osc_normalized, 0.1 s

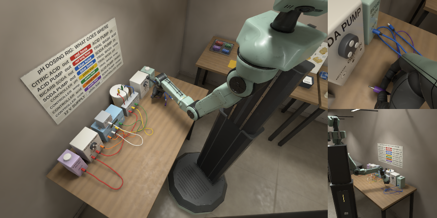R 124 -594 920, 48 -5 -88, -81 -41 -42, 0, tips 22 43 128, 26 67 131, 8 54 76, -13 51 67. Base. Camera 629 222 1976, -37 -50 -78, -82 57 3

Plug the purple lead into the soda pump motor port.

[0.013, -0.020, -0.033, 0.000, 0.000, 0.000, 1.00, 0.000, -0.017, 0.008, -0.003, 0.013, 0.007, 0.000, 0.000, 0.000, 0.000, 0.000, 0.000, 0.000, 0.000, 0.000]
